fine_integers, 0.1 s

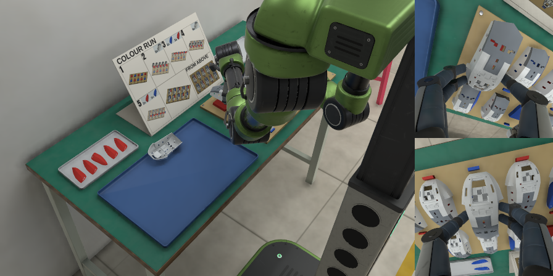R 402 -426 76, 2 2 -100, 8 100 2, 48, tips 0 -33 145, 12 32 147, -12 32 146. L 514 -233 72, 1 0 -100, 36 -93 0, 55, tips 0 36 145, 12 -37 147, -12 -35 146. Base. Camera -189 753 1050, 45 -55 -70, -77 -64 0
40206,-42579,7564,1264,31203,357,4829,0,-3308,14516,1151,3247,14652,-1151,3216,14634,51381,-23345,7248,30870,5799,183,5483,0,3550,14490,1151,-3741,14652,-1152,-3543,14610,0,0,0

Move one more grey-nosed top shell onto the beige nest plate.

39977,-42931,7460,999,31357,193,3307,0,-1799,14207,1151,1973,14366,-1152,1897,14349,51379,-23333,7239,30877,5799,187,3985,0,1309,13988,1152,-1741,14253,-1152,-1752,14214,0,6,1
